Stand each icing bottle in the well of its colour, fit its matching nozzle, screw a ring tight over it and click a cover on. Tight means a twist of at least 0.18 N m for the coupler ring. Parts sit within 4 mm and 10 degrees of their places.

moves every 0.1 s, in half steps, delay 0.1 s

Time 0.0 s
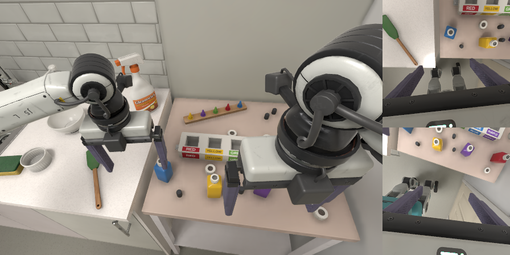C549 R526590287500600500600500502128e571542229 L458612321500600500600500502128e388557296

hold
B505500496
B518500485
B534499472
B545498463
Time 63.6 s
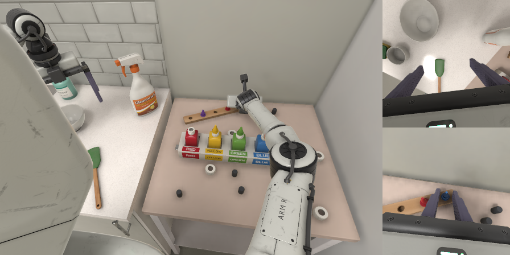C549 R546661430510570571599500485034e545594310 L399611378500600500584500554128e353563322

R500500500500500500477
hold
hold
hold
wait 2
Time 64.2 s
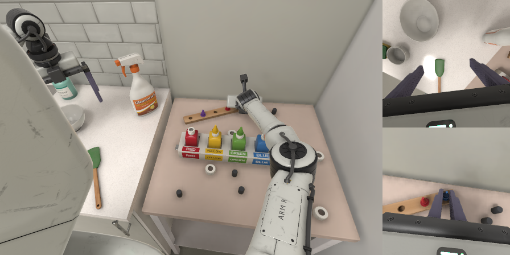C549 R546661430510570571599500485017e545594310 L399611378500600500584500554128e353563322

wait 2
R500484500
R502464499500502500500
R503436493500506500500
R502416485500508500500
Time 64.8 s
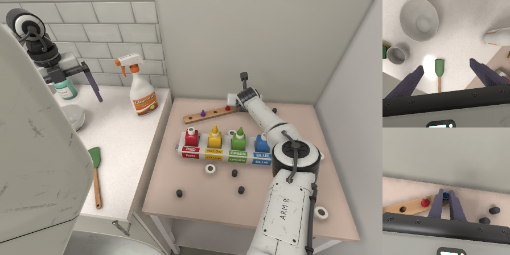C549 R546657430511570571599500485017e546592309 L399612378500600500584500554128e353563322

R504412469500508500500e539436475
R508420452500508500500 Le499498498
R512436433498508501500
R514452420498510501500
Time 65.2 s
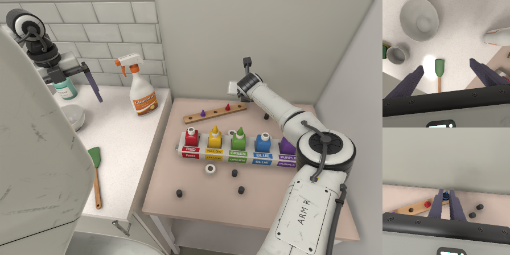C549 R547639423516569571598500479017e555579304 L399612378500600500584500554128e353563322

R516474412498510501500
R515486408498508501500
R516496405500508500500
R515500403500510500500
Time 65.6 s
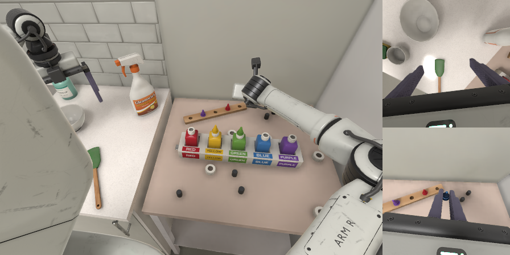C549 R550631404520569569596500472017e568573290 L399612378500600500584500554128e353563322

R515502403498510501500
R517502404497508499500
R517502404497508499500
R516504409498510501500
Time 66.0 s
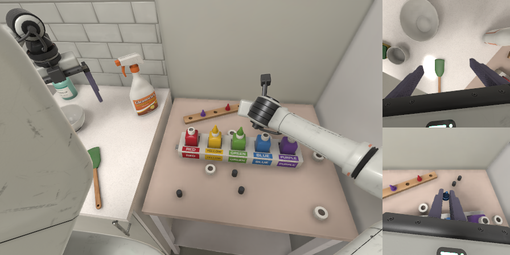C549 R553631383525569568594500466017e578574275 L399612378500600500584500554128e353563322

R510502430498508501500
R506502454
R505502478499502498500
R501502494
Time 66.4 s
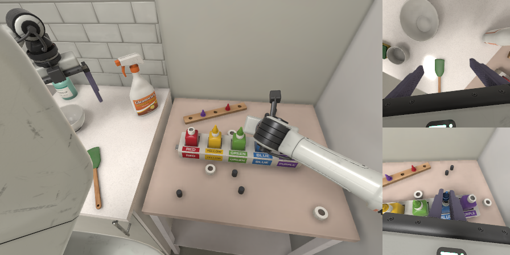C549 R555631367528569566592500461017e583576264 L399611378500600500584500554128e353563322

hold
hold
R500504500
R500508500
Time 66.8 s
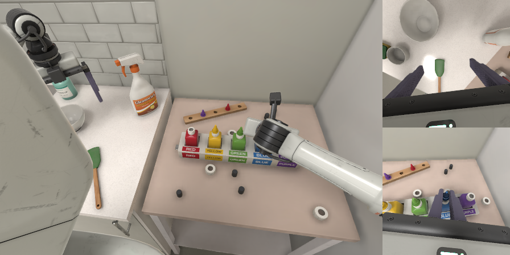C549 R555631367529569566592500460017e583576264 L399612378500600500584500554128e353563322

R500514500
R500518500
R500518500
R500516500498500501517
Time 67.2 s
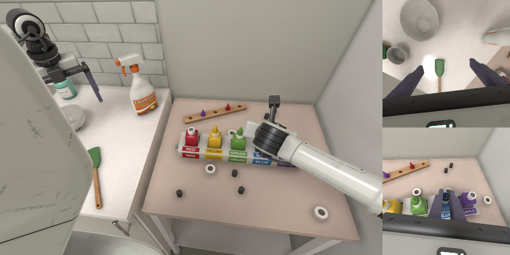C549 R555634367529569566592500460017e583577264 L399611378500600500584500554128e353563322

R500510500
R500504500500500500500
hold
hold
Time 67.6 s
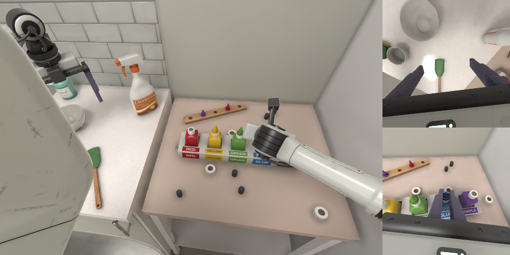C549 R555636367529569566592500460017e583578264 L399611378500600500584500554128e353563322

hold
hold
hold
R500482500
R501462502498498501500
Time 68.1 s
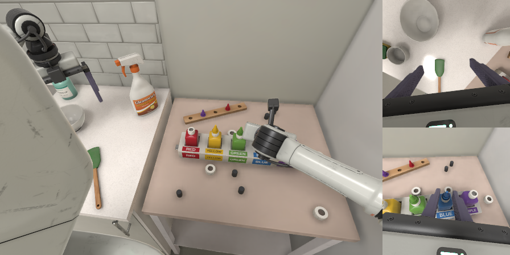C549 R555636366529570566592500460034e583578264 L399611378500600500584500554128e353563322

R499438506497494502500
R493426516495492503500e495470503
R479448546494492502500
R466480578494492502500
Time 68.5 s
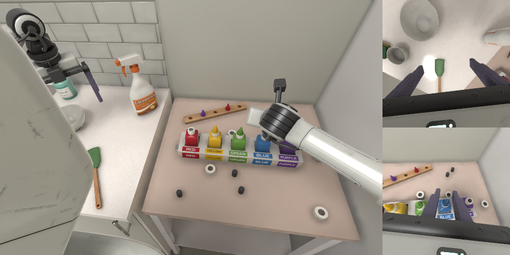C549 R554622369525572565593500464034e582574263 L399611378500600500584500554128e353563322

R462500593494492502500
R463500594494492502500
R462500593494492502500
R460500594497492502500
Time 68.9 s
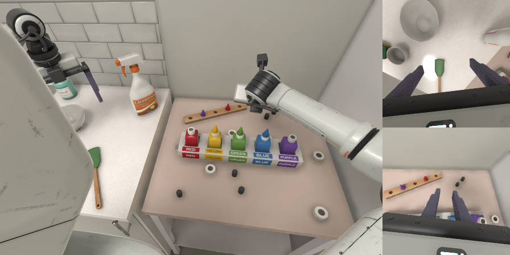C549 R546621390520576562595500470034e574569281 L399611378500600500584500554128e353563322

R462504593497492502500
R463510592496492500500
R464524589496492500500
R465540583496492500500
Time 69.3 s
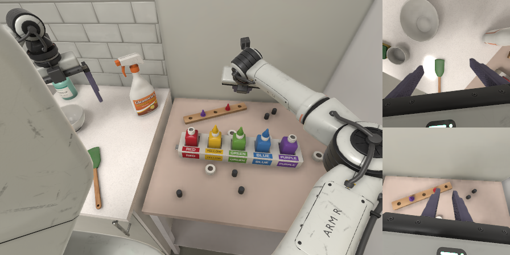C549 R538623410515579560597500476034e560569298 L399611378500600500584500554128e353563322

R471560570496492500500
R479578556496494500500
R487590536497494502500
R494592520497492502500
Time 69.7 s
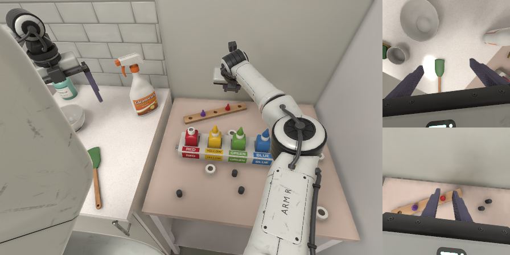C549 R532637424511582557598500481034e542577312 L399611378500600500584500554128e353563322

R499576510497494499500
R499550503499496498500
R500522500
R503506501
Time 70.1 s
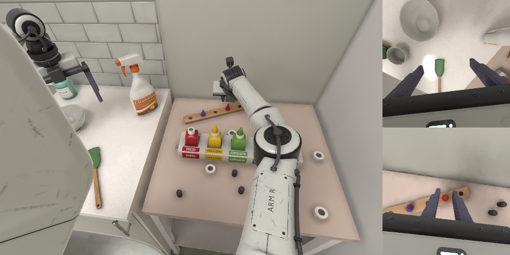C549 R531651426508583555599500486034e536586315 L399611378500600500584500554128e353563322

hold
hold
R500512500
R500522500
